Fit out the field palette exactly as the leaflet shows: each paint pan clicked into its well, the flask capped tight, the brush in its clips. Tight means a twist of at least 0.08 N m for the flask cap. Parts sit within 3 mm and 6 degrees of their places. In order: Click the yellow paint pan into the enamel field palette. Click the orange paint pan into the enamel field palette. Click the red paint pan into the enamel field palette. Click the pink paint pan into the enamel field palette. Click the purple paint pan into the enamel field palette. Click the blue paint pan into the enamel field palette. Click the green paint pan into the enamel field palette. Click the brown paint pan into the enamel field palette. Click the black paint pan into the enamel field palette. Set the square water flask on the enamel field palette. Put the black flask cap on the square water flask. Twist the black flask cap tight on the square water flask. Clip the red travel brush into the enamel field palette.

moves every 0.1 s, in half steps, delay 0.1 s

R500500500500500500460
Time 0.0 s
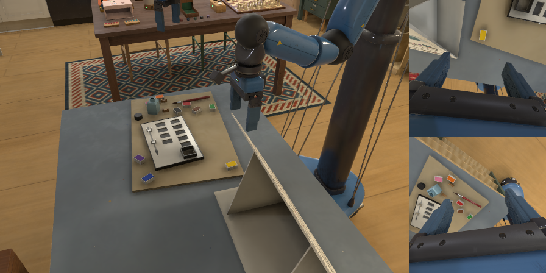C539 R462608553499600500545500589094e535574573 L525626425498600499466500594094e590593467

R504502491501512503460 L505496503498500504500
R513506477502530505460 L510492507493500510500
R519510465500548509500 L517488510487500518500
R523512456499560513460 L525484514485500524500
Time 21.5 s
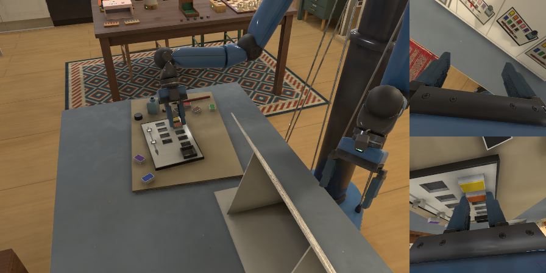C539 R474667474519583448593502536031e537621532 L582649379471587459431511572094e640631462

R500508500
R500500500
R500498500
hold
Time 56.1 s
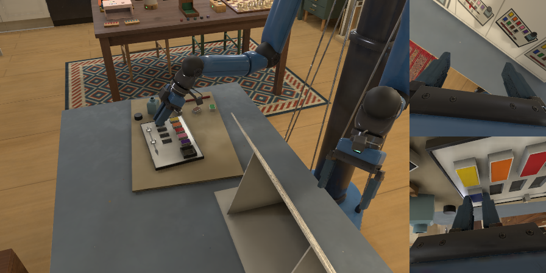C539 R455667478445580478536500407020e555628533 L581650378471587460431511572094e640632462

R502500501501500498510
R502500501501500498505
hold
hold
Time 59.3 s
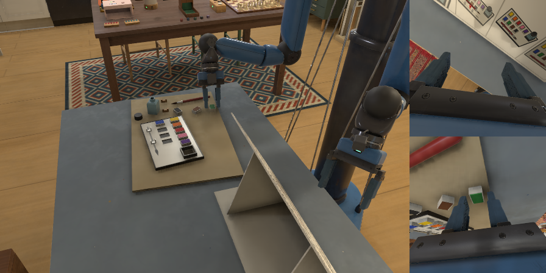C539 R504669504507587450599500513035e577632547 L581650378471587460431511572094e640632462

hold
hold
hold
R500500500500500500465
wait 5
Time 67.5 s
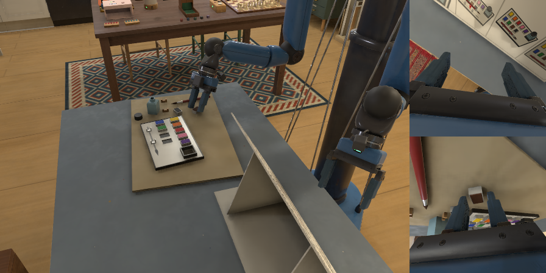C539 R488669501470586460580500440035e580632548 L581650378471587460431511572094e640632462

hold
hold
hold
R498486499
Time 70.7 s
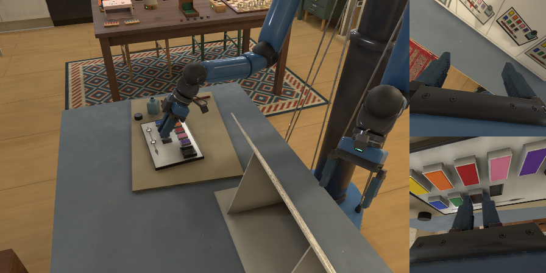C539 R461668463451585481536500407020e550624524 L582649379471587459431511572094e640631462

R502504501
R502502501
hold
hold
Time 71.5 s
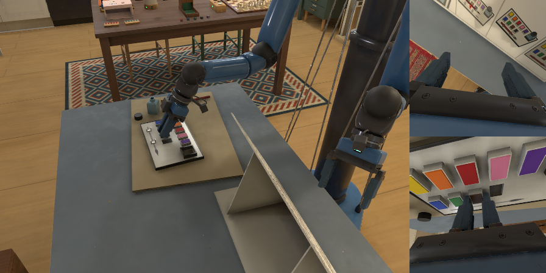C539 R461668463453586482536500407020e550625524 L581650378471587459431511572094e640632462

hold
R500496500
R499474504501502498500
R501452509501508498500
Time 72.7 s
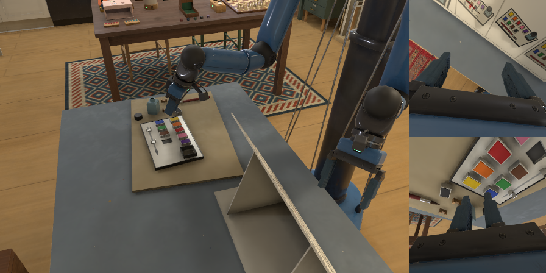C539 R467658485463591517460501408025e549624524 L581650378471587460431511572094e640632462

R516498563507564509500
R515500559507558511500
R512512543506542508500
R506522524505524504500
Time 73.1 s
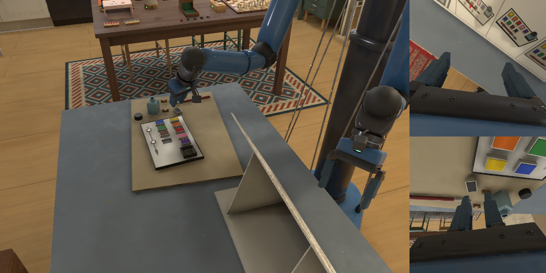C539 R471659498469588537424500435025e550625525 L581650378471587460431511572094e640632462

R503516510503510503500
hold
hold
hold
R496518505501498498510
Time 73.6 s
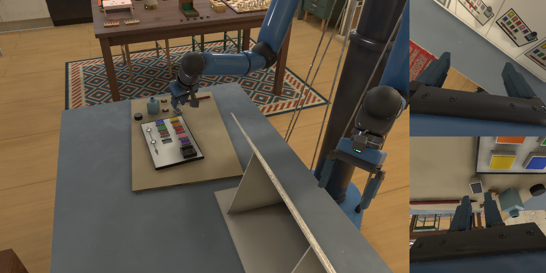C539 R471662500470586540419500441025e550625526 L581650378471587460431511572094e640632462

R492534510
R492532510
R494522506
R497512501
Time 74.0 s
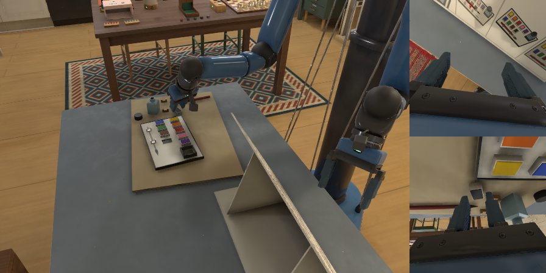C539 R470667502471587541420501441035e550625526 L581650378471587460431511572094e640632462

hold
hold
R502500501
hold
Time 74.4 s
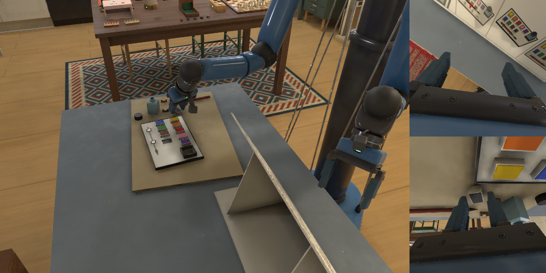C539 R470668502471587541420501441035e550625526 L581650378471587460431511572094e640632462

hold
hold
R500498500500500500465
hold
hold
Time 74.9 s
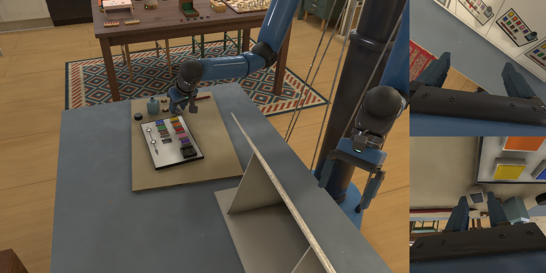C539 R470668502471587541420501441035e550625527 L581650378471587460431511572094e640632462

hold
hold
hold
R499486497
R499460496498496499500
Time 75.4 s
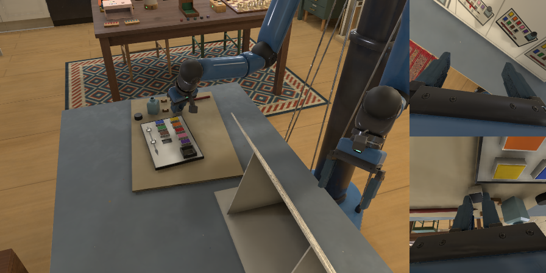C539 R470668502471587541420501441020e550625527 L581650378471587460431511572094e640632462

R498450476497482497500
R493464447495458490500
R491480425493440489500
R491492418493436491500
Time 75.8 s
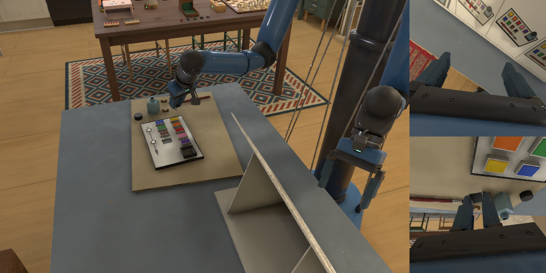C539 R469661498468588535427501432020e549624525 L581650379471587460431511572094e640632462

R492500416494434494500
R492500416494434498500
R492500416495434502500
R492498416495432507500
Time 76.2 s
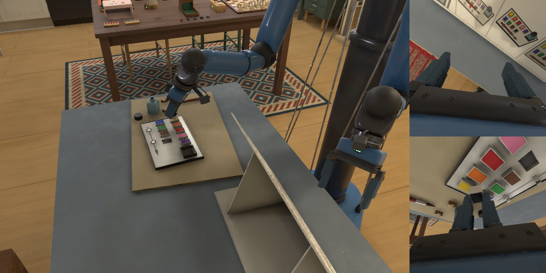C539 R467659477461591511474501403020e549623522 L581650378471587460431511572094e640632462

R491500418497434509500
R490506420497436514500
R494518439500450513500
R499530468499474508500
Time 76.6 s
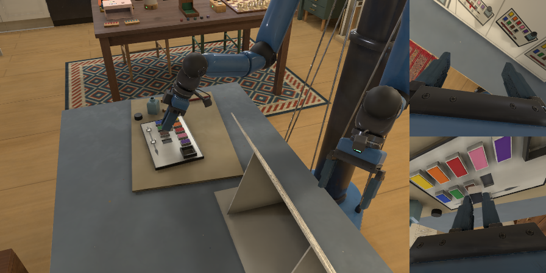C539 R465659461456589491519499402020e548623520 L581650378471587460431511572094e640632462

R500528489
R500514500
R499504502500500500500
hold
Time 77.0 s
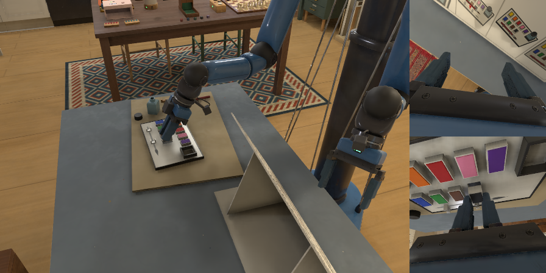C539 R464665455454587482536500407020e549623520 L581650378471587460431511572094e640632462

hold
R500502500
R500504500
R500508500
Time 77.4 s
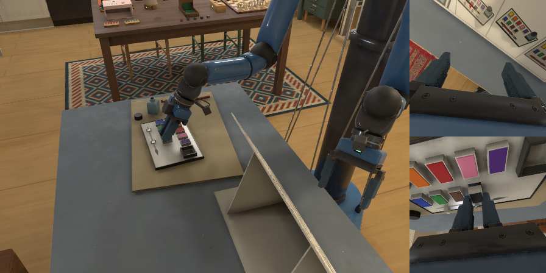C539 R464665455454587482536500407020e549623520 L581650378471587460431511572094e640632462

R500514500
R502518501
R501520503
R501528503500500500500
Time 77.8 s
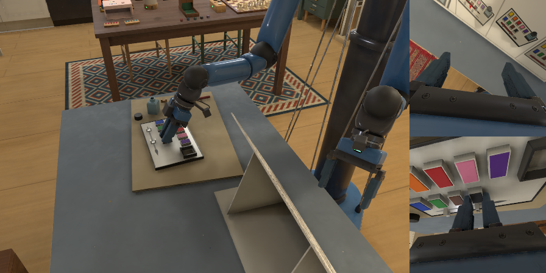C539 R464667455453586482536500407020e549623520 L581650379471587459431511572094e640632462

R501534503
R500534500
R499532502
R499518502
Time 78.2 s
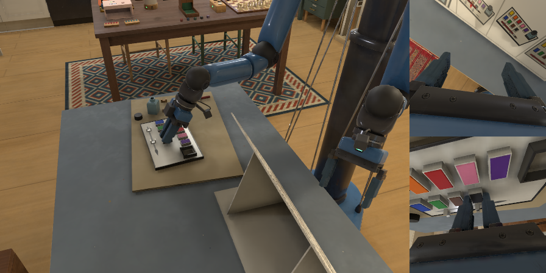C539 R464667455451585481536500407020e550623520 L582649379471587459431511572094e640631462

R499504502
R500502500
hold
R500500500
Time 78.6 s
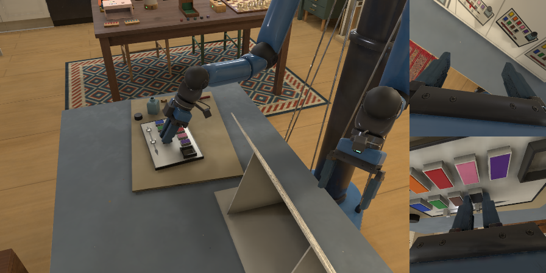C539 R464667455453586482536500407020e550623521 L581650378471587460431511572094e640632462

hold
R500500500501500498510
R500500500501500498505
hold
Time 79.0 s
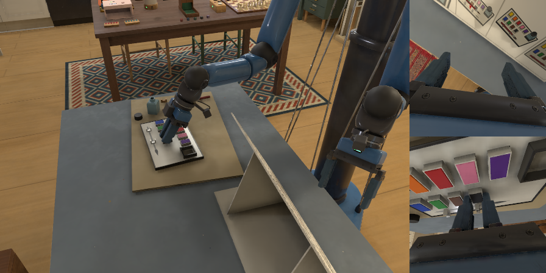C539 R464667455453586482536500407020e550623520 L581650378471587460431511572094e640632462

R500500500500500500500
R499496502
R499476502
R500458500
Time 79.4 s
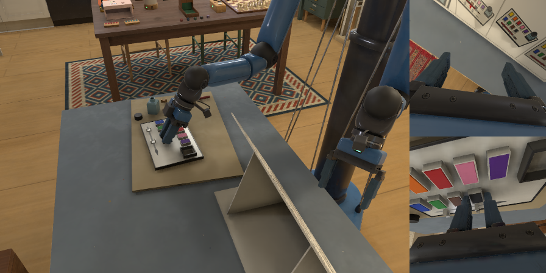C539 R464667455453586482536500407025e549623520 L581650378471587460431511572094e640632462

R500468500
hold
hold
R500500500
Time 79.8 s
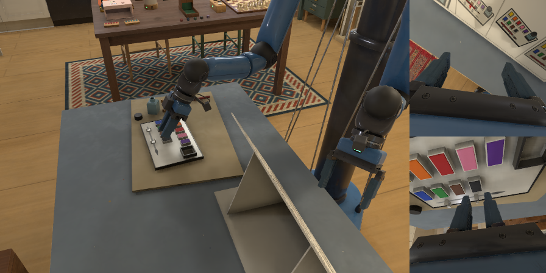C539 R464661455453586482536500407025e549623520 L581650378471587460431511572094e640632462

R499498504500500500525
R494494530501510498500
R486488559501520498500
R479480582501528498500
R476478598501532498500
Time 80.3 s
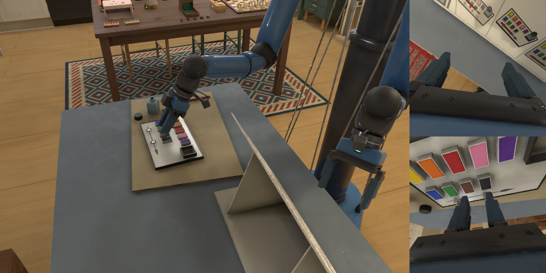C539 R463660461453587486529500404037e549624522 L581650378471587460431511572094e640632462

R474478603501534498500
R473476605500536500500
R474476603502536501500
R476478598502534501500
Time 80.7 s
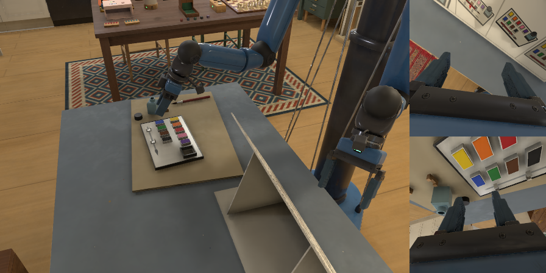C539 R457655484451587498503499400050e549625528 L581650379471587460431511572094e640632462

R481488576501526503500
R489500549501516503500
R494502523501508503500
hold
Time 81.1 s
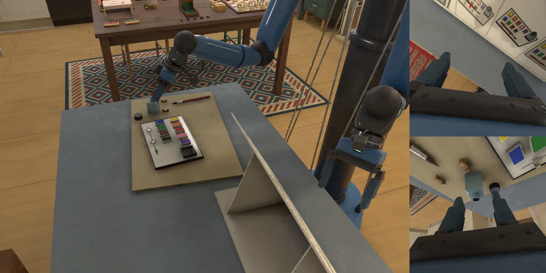C539 R453652501451587508484500401050e549626532 L581650379471587460431511572094e640632462

hold
hold
R487528500
R474552501
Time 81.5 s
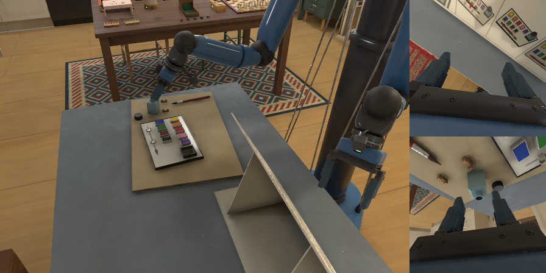C539 R453652501451587509483500402050e549626532 L581650378471587460431511572094e640632462

R474550501
R480536501
R490518503
R499504502
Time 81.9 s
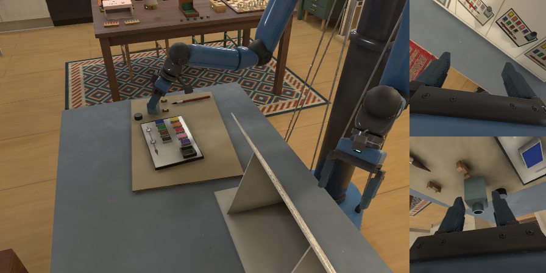C539 R448663502451587509483500402050e547625532 L581650378471587460431511572094e640632462

hold
R500500500
R500500500500500500460
R500500500500500500460
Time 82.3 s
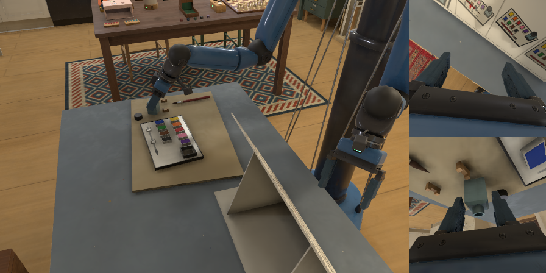C539 R448663502451587509483500402050e547625532 L581650378471587460431511572094e640632462

R500500500500500500460
hold
R500498500500500500460
R500498500500500500490
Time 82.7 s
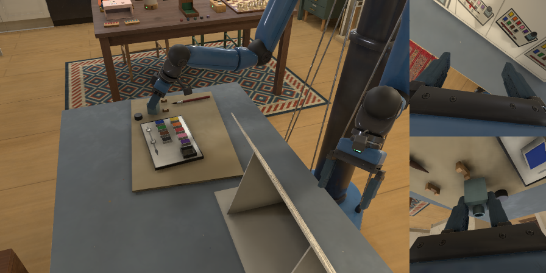C539 R447663502451587509483500402035e547625532 L581650378471587460431511572094e640632462

R500496500500500500490
R501476496500500500490
R506456489500498500500
R525460460501490498500
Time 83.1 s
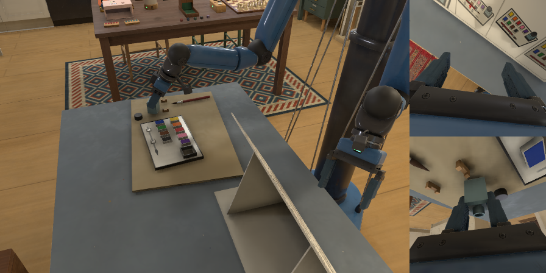C539 R447661502451587509483500402035e547625532 L581650378471587460431511572094e640632462

R544476431501482498500
R551488416501478498500
R554494413499478497500
R555496411499478497500
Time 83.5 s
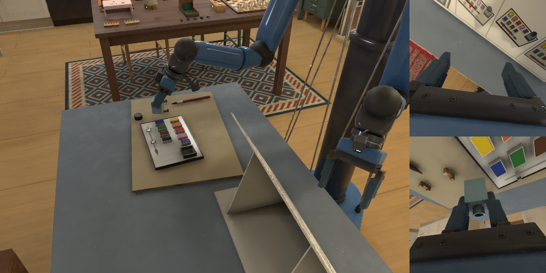C539 R454655491451587504492501400035e549625528 L581650379471587459431511572094e640632462

R552498413499476497500
R552498413498476499500
R552496413500478500500
R553496411500478500500
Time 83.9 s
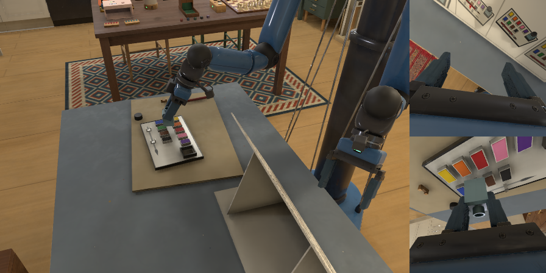C539 R467654469452588494512500401035e552625524 L581650378471587460431511572094e640632462

R555496411497476501500
R554496413497476501500
R550498420499480502500
R535508443499486502500
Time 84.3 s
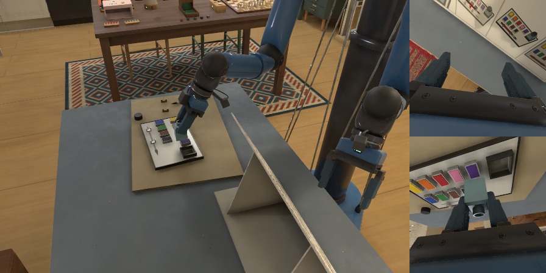C539 R479654449453587486529500404035e554624518 L581650378471587460431511572094e640632462

R520518469499492502500
R507512487498496499500
R501504498
hold
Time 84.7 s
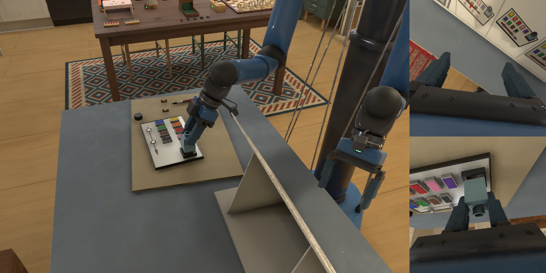C539 R485656440453587482536501407035e556623515 L581650378471587460431511572094e640632462

hold
R499502502
R499506502
R502510501
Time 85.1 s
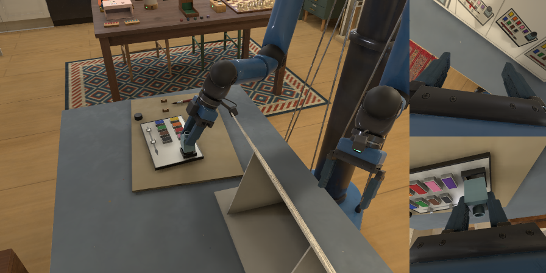C539 R484656440454587482536500407035e556623515 L581650379471587460431511572094e640632462

R502514501
R500518500
R501522503
R500516500
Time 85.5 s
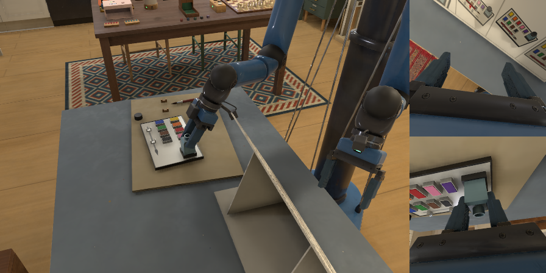C539 R484659440453587482536500407035e556624516 L581650378471587460431511572094e640632462

R500512500
R502506501
hold
R500502500500500500500
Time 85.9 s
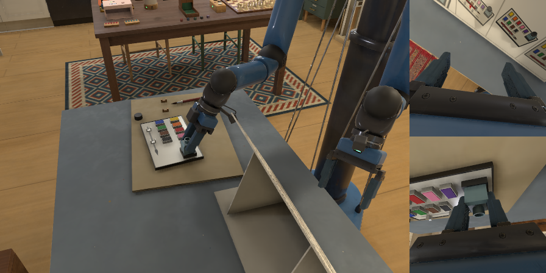C539 R484662440453586482536500407035e556624516 L581650378471587460431511572094e640632462

hold
R500500500
hold
hold
hold
R500500500500500500512
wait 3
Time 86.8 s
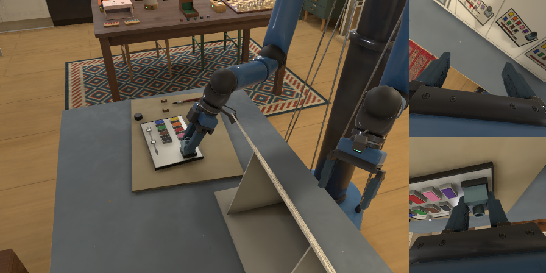C539 R484662440453586482536500407035e556624516 L581650378471587460431511572094e640632462

hold
hold
R500496500
R499478502
R499452504502498501500
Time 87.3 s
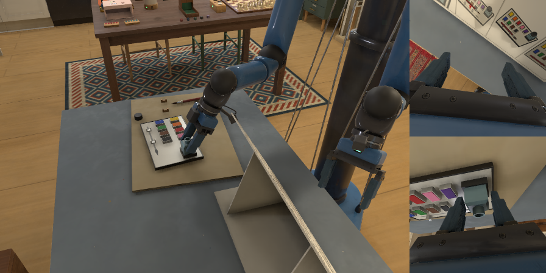C539 R484662440453587482536500407047e556624516 L581650378471587460431511572094e640632462

R483432517507490498500
R464424536515478495500
R446446557522466491500
R430476573528456487500
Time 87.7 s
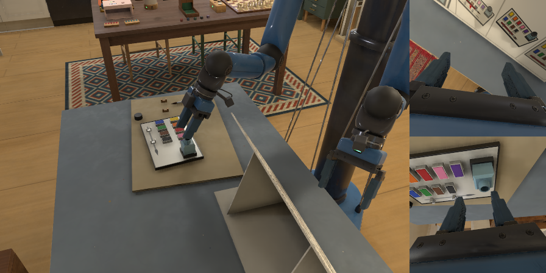C539 R481649444456588483544504410047e552622515 L581650378471587460431511572094e640632462

R423496579529450485500
R422500581526450486500
R422500581524448485500
R424500581523446483500
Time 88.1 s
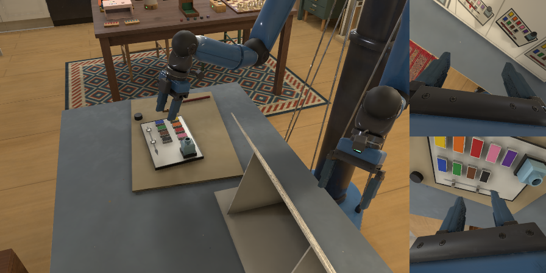C539 R466646459470594488571514431047e539617516 L581650378471587460431511572094e640632462

R424500581521446482500
R424500581517446483500
R428512576514450484500
R435530568512454485500
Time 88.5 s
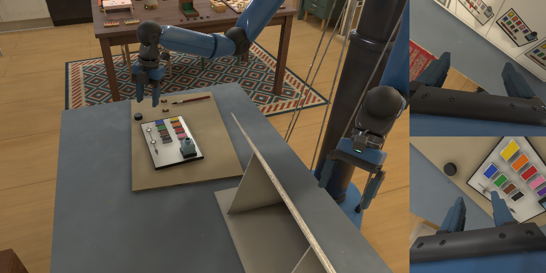C539 R447646479489599495596510473047e523608518 L581650378471587460431511572094e640632462

R450550550508464488500
R469564534505476491500
R484562515503488497500
R494548504
